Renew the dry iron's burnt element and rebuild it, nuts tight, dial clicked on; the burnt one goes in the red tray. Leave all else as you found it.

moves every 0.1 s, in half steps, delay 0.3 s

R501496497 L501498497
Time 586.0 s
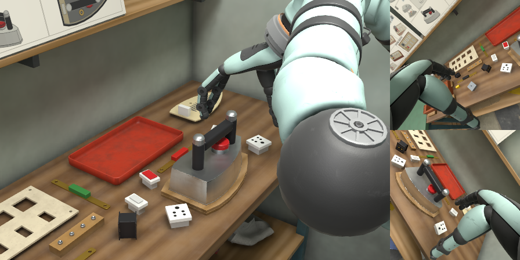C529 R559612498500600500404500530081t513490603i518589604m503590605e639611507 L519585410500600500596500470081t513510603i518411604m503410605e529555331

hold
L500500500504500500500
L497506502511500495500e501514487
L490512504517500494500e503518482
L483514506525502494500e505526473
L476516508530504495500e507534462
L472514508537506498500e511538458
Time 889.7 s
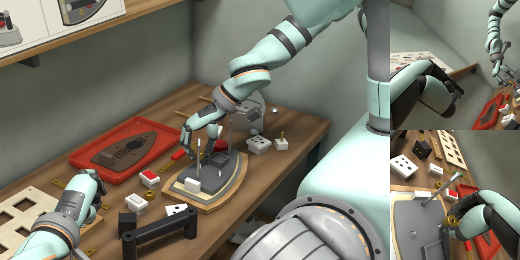C529 R507649489500600500400500490013t512525604i520552605m505550605e587563512 L467624418518553583489585449000t518463567i515461604m505463562e466610300

R506512498
R503510498
R502506499t502514496i499494498m500494497
R502504499t502511497i499495498m500495498
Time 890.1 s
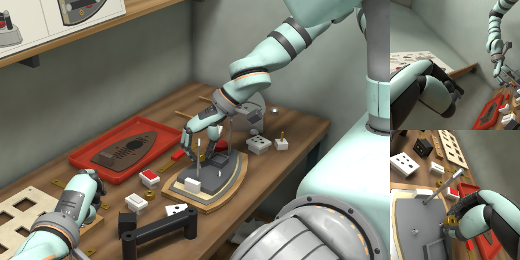C529 R507652489500600500400500490013t513525604i520552605m505550605e587565512 L467624418518553583489585449000t518463567i515461604m505463562e466610300

R502504499
R502504499t501511497
R502502499
hold
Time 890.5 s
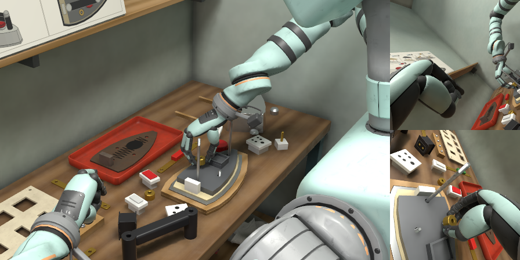C529 R507654489500600500400500490014t513525604i520553605m505550605e587566513 L467624418518553583489585449000t518463567i515461604m505463562e466610300

hold
R502502496500516500500
R502506496501536497500
R502504496501568497500
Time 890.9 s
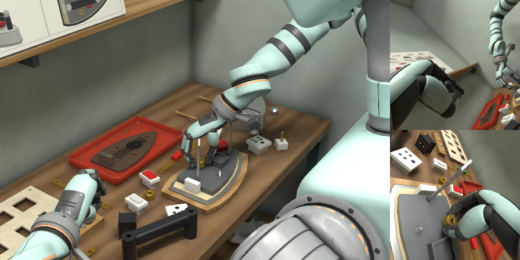C529 R507654489500600500400500490014t513525604i520553605m505550605e586567513 L467624418518553583489585449000t518463567i515461604m505463562e466610300

R502502496500598500500t501512497e455524500
R501500497501610502500t502513496i499494498
R501500497501612502500t503514496m500493497
R501500497503614501500
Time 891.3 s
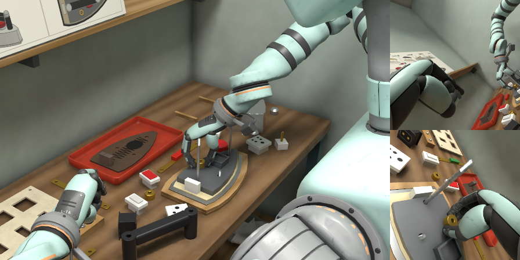C529 R507655489502600500404502528014t512525604i520552604m505550605e583572514 L468624418518553583489585449000t518463567i515461604m505463562e466610300

R501500497502614499500
R499500498502614499500
R499500498502612499500
R499500498502612499500
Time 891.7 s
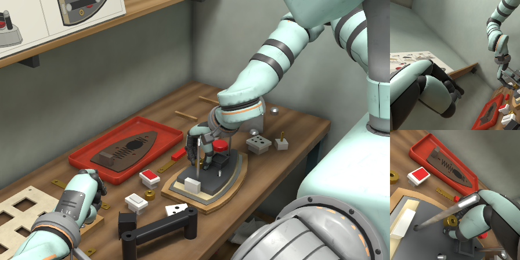C529 R507655489500600499458501591013t511525604i520552604m506550605e564574510 L467624418518553583489585449000t518463567i515461604m505463562e466610300

R500502500502614499500
R497504499503616493500
R496506498504616491500i499497500m499495498
R501504494505616492500
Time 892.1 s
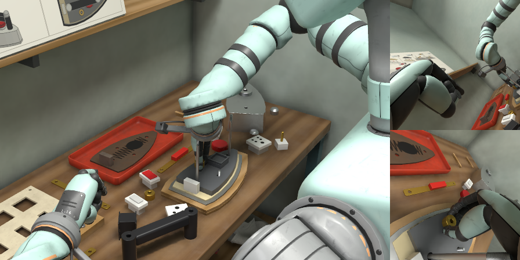C529 R508655489497600498539503592014t511523605i520551604m506549604e553578505 L468624418518553583488585449000t518463567i515461604m505463562e466610300

R509502492504616495500t508513497
R513502487502616499500t502509497e509564511
R513502480500618500500e526576519
R512502471500618500500t499504499i500499500e537582521
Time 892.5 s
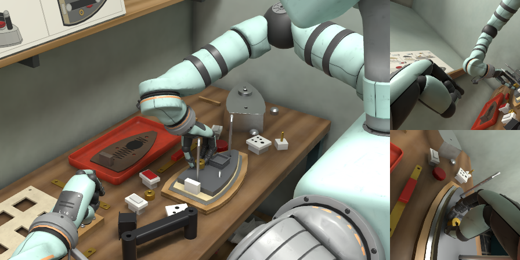C529 R506655491500600500595501532005t513533603i519547604m510553605e549586504 L466625419518553583489585448000t518463567i515461604m505463562e466610300

R507502470500616500500t499491503i501504501m498505501
R498502475498614501500t499492503i501507502m497501500
R494504490499614503500t496493503i501505502m497497499
R493504497498614501500t493495502m498496499
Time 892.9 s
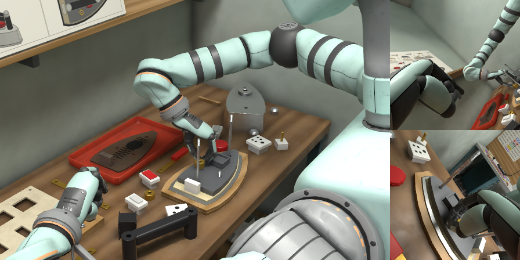C529 R508655491501600501586500449000t514536602i519543603m508553606e558600509 L468624420518553583488585448000t518463567i515461604m505463562e467610299

R497502499498614501500t492498500e581586501
R501498502499614503500t492501499m499496499
R501494502499606503500t493503499i499497500m500496499
R501492502498568501500t495504499i499497499m500495498
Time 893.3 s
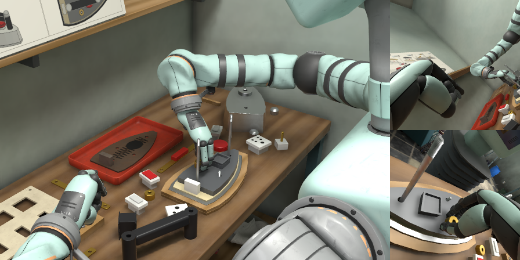C529 R507655488501600501519500402015t517525606i520552606m505553606e574618511 L467624418518553583489585449000t518463567i515461604m505463562e466610300

Rt497504499i499496499m500494498
Rt499505499m500493498
Rt500505499m500493498
Rt501503499i499498499m500496498
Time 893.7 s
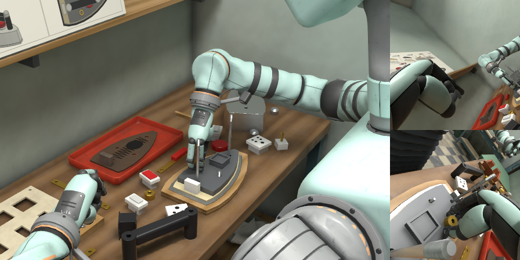C529 R507655489501600500459500409015t509525605i520552606m504553606e585627509 L467624418518553583489585449000t518463567i515461604m505463562e466610300

R500494500500486500500t501498499i499503498m501501497
R499492498500466500500t502497499i499504498m501502497
R501488497501432502500i499504498m501502497
R502486499501402502500t502498499m501502499e424434507
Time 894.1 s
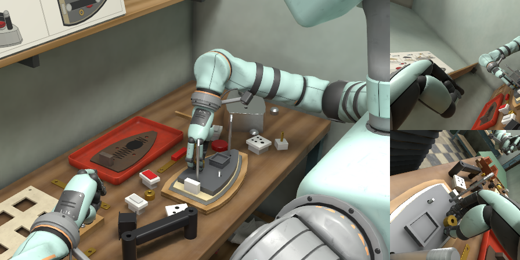C529 R507655489500600500460500408015t510525605i520553606m504553606e584626510 L467624418518553583489585449000t518463567i515461604m505463562e466610300

R502490499500390500500i500502501m501502501e413426501
R501494497500388500500t501499501m500502502
R501494497500390500500
R502494499502388499500
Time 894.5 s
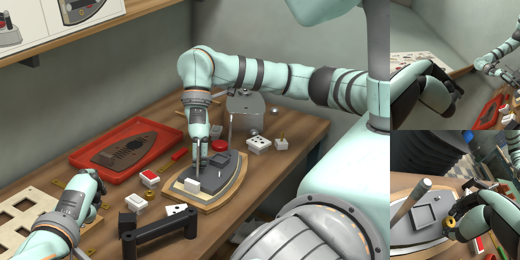C529 R507653489500600500516500401021t512522604i519557604m505555603e570613511 L467624419518553583489585449000t518463567i515461604m505463562e466610300

R502496499502388499500i501499500
R503496498502388499500
R503496498500388500500
R502496499500388500500
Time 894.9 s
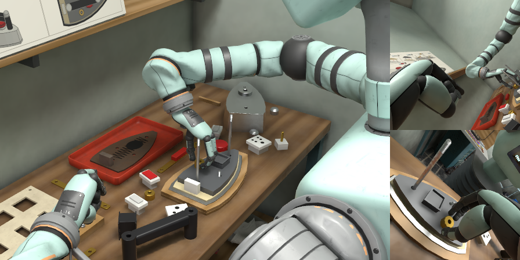C529 R507653488500600500585500447023t512521605i519558605m505557605e555596507 L467624418518553583489585449000t518463567i515461604m505463562e466610300

R503496501501388502500e482454483
R504496500501388502500
R504498500500388500500
R502498499500390500500
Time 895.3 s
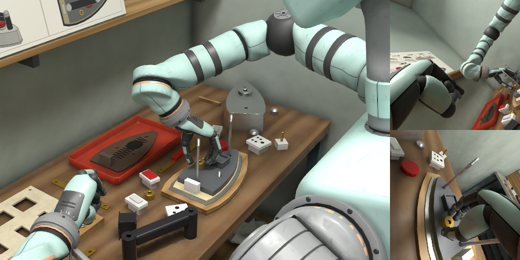C529 R507652488500600500596500528023t512521605i520557605m505557605e549583503 L467624418518553583489585449000t518463567i515461604m505463562e466610300

R502496499500390500500e530474514
R503496501500390500500
R503498501500390500500
R503498501498390501500
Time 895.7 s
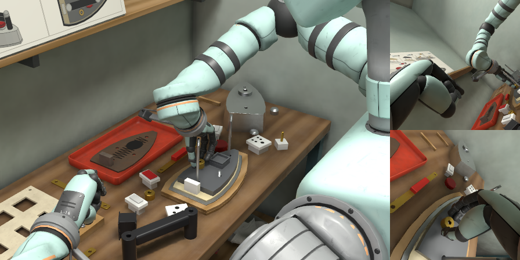C529 R507652488500600500542500591023t512521605i520557605m505557605e553575504 L467624418518553583489585449000t518463567i515461604m505463562e466610300

R503496501498390501500
R504496500498390501500
R503496501498390501500
R503498501498390501500
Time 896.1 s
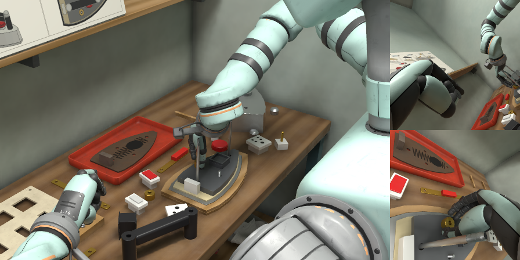C529 R507652488501600500459500591023t512521605i520557605m505557605e567571510 L467624418518553583489585449000t518463567i515461604m505463562e466610300

R504504502496390500500
R502510503496398500500e532486499
R499504503498438504500e507482496
R498498504498480504500
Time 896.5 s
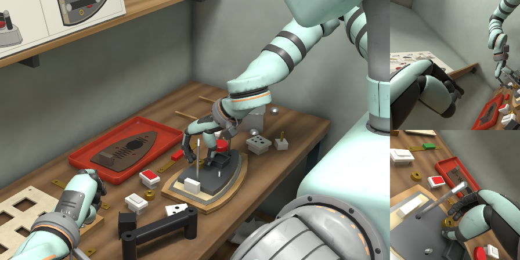C529 R507653488502600501404501529023t512521605i520557605m505557605e586571514 L467624418518553583489585449000t518463567i515461604m505463562e466610300

hold
hold
hold
hold
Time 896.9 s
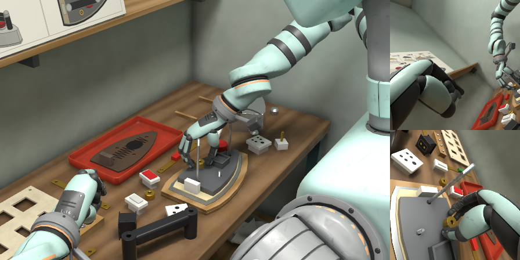C529 R507654488500600501400500490023t512521605i520557605m505557605e587569514 L467624418518553583489585449000t518463567i515461604m505463562e466610300

R500496500500502500500t500507499i500496500m500495500
R500496500500504500500
R502496499500508500500i500496500m500495500
R502498499500514500500t500501500i500496500m500497500
R502498499500528500500t501507499i499498500m500498499
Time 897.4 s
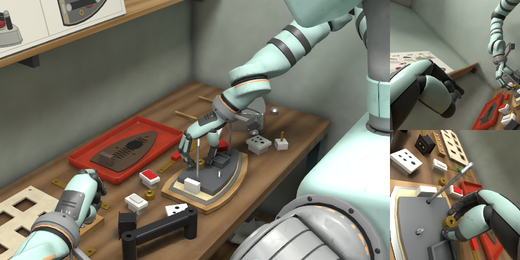C529 R507654489500600500400500492019t512523605i520555605m505555605e587569514 L467624418518553583489585449000t518463567i515461604m505463562e466610300

R502498499500544500500t502513496i499496498m500495497
R502498499500572500500t503518494i498494498m500493497
R500498500500596500500
R499496498501608502500t503517494i499492498m500492497e417504488
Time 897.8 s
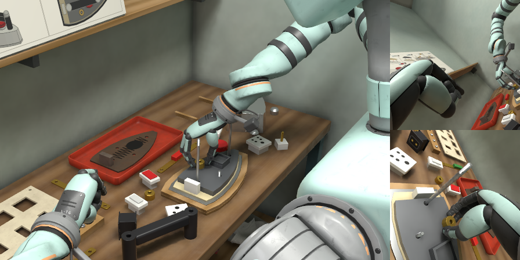C529 R507654489501600500400501509016t512524605i520553605m505552605e587572515 L467624418518553583489585449000t518463567i515461604m505463562e466610300

R499496498503610501500
R499498498502610499500
R499498498502610499500i499494498m499493497
R500496500502610499500
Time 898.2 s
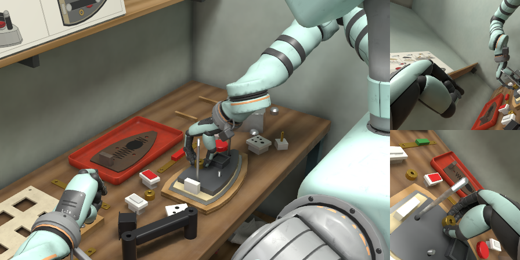C529 R507654489500600499430501572014t512526604i520552605m506551605e572574512 L468624418518553583489585449000t518463567i515461604m505463562e466610300

R500496500502610499500
R500498500501610497500
R500498500501610497500
R500500500501612497500
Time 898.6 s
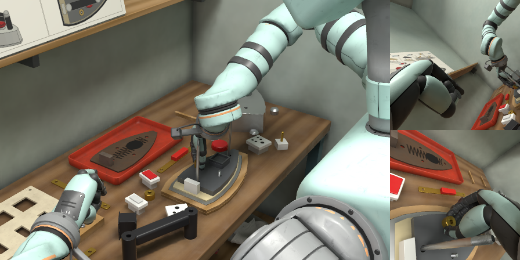C529 R507654489499600500506501600014t511525604i520552605m505551605e555576506 L467624418518553583489585449000t518463567i515461604m505463562e466610300

R502500499501612497500
R502500499502610499500
R502500499500610500500e504554507
R501498502500610500500
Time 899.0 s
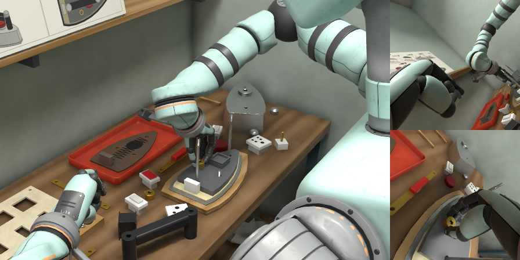C529 R507654489500600499578500562013t510526604i520552605m505552605e549582503 L467624418518553583489585449000t518463567i515461604m505463562e466610300

R503498501500610500500t503515495i498492497
R503500501501610502500
R503498501501608502500e553578524
R503498501498608501500
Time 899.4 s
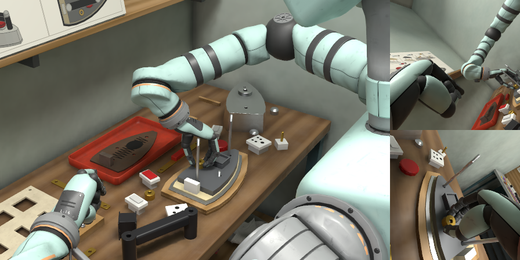C529 R507654488501600500599499484013t511527604i521553605m505552605e552594506 L467624418518553583489585449000t518463567i515461604m505463562e466610300

R503498501498610501500
R503498501500610500500
R503498498500610500500
R503498498499610503500e577588487
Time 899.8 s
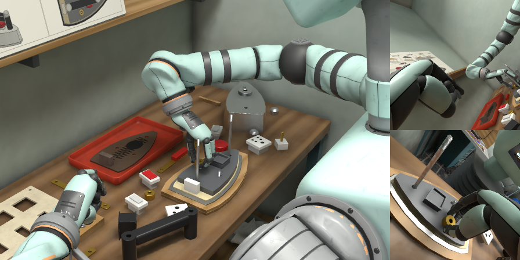C529 R507654489500600500555500416013t512526604i520553605m505551605e565611510 L467624418518553583489585449000t518463567i515461604m505463562e466610300

R502498499499602503500
R502498499498564501500
R502498499t501516495
R502498499501502502500
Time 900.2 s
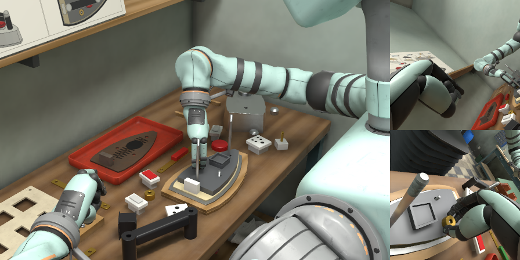C529 R507654489501600500476500403013t512526604i520553605m505551605e582628508 L467624419518553583489585449000t518463567i515461604m505463562e466610300

hold
hold
R502496499500484500500t502512497i499494499m500494498
R502492499500464500500t501504499i500498499m500498499
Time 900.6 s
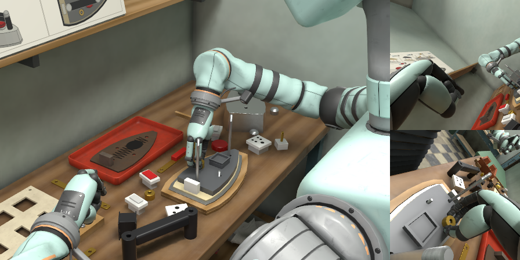C529 R507654489500600500458500409013t511526604i520553605m505551605e584630508 L467624418518553583489585449000t518463567i515461604m505463562e466610300

R501490497500430500500t500499500i500501500m500501500
R501488497500402500500t499499500m500501500
R502488499500392500500t499499500i500502500m500502500
R502490499501390502500t499498500i500502500m500503500
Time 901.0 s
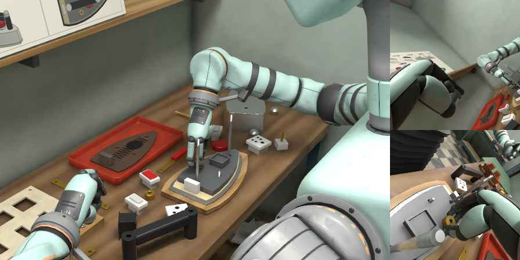C529 R507654489500600500477500403015t512525605i520553605m505552605e578624510 L467624419518553583489585449000t518463567i515461604m505463562e466610300

R502494499501388502500
R503496498500388500500t500498500i500501500m500502500
R502496499500388500500t501499500m500502500e436430474
R502496499500388500500
